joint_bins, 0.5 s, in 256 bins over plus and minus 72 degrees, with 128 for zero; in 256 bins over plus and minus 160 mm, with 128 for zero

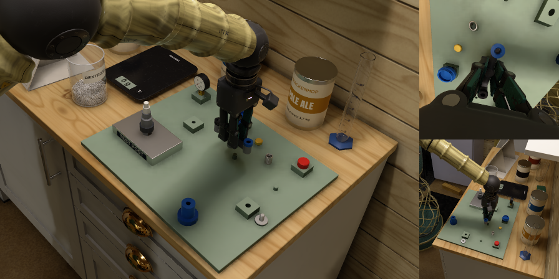R joints 137 28 7 83 -30 -57 -80, 830 -456 84, 0 1 -100, -99 13 0, 16. Torso joints 593. Camera 123 -903 827, 60 43 -68, 63 -77 6

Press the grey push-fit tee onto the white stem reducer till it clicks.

142 121 130 144 130 128 140 18 128
